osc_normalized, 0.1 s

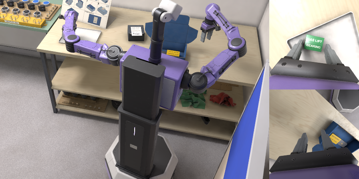R 557 -162 949, -1 0 -100, -86 51 1, 44. L 366 802 767, 11 32 -94, 94 -34 0, 68. Base. Camera -1125 -389 2081, 65 27 -71, 43 -90 4

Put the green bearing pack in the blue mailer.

[0.000, 0.000, 0.000, 0.000, 0.000, 0.000, 0.06, 0.001, 0.000, -0.002, 0.000, 0.000, 0.000, -0.45, 0.000, 0.000, 0.000]
